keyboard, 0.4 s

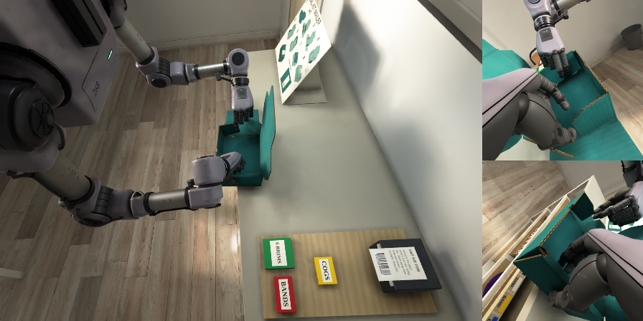R -75 718 405, 34 94 -8, 1 8 100, 37, tips 15 21 124, 23 73 125, 5 73 125, -11 40 66, -27 37 59. L -63 688 623, -3 98 -20, -5 20 98, 17, tips 15 -24 125, 22 -68 125, 5 -43 74, -11 -40 66, -27 -38 59. Base. Camera 1559, -7 83 55, 100 8 0

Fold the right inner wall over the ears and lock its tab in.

R> x1 L> d16 r12 w13 i4 q10 l12
